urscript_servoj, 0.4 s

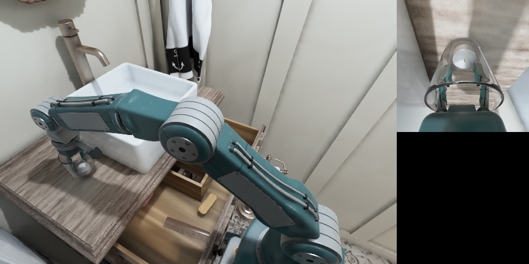R joints -11 44 62 0 69 -1, 664 122 277, 9 2 -100, -19 98 1, 35. Camera 159 283 803, 34 -62 -70, -87 -50 2
servoj([-0.1844, 0.7766, 1.0778, 0.0083, 1.1963, -0.0137])
rq_move(128)

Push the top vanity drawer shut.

servoj([-0.1843, 0.7707, 1.0850, 0.0083, 1.1949, -0.0138])
